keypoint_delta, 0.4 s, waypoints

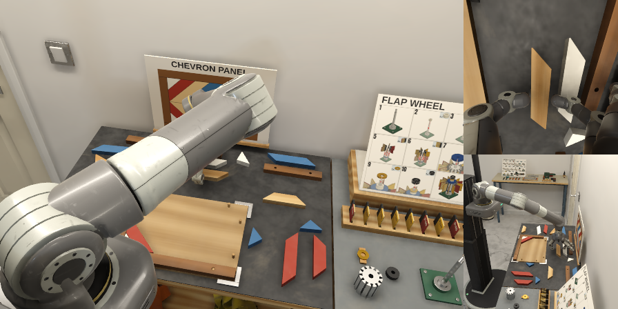R -72 922 893, 1 100 6, 18 -6 98, 36, tips 0 -31 158, 30 124 157, 0 29 160, -30 125 157. Base. Camera 1794, 2 69 73, 100 -3 0

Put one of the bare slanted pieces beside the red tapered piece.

R500505500501500508498501491t500501500i500500500m500492500r500500500 B500500500
